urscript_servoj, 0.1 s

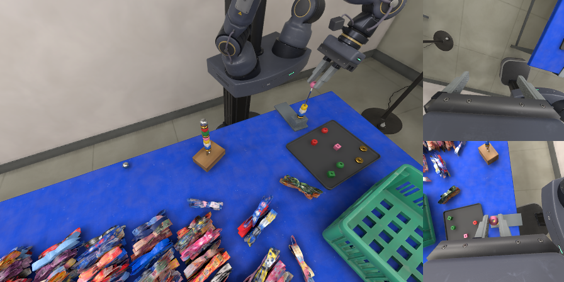R joints -32 34 -1 94 -37 89 -34, 413 -130 207, -10 -50 -86, -98 19 0, 21. L joints 11 7 -3 78 -19 90 -14, 406 400 323, 0 0 -100, 0 -100 0, 110. Torso joints 537. Base. Camera 698 -641 607, -54 25 -80, 51 86 -8
servoj([-0.5549, 0.5891, -0.0126, 1.6365, -0.6401, 1.5540, -0.5852]) # right
rq_move(207) # right
servoj([0.1857, 0.1266, -0.0493, 1.3697, -0.3332, 1.5625, -0.2454]) # left
rq_move(0) # left
set_torso([0.537])
set_base([0.000, 0.000, 0.0000])

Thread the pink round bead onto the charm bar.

servoj([-0.5651, 0.5916, -0.0068, 1.6458, -0.6369, 1.5519, -0.5748]) # right
rq_move(217) # right
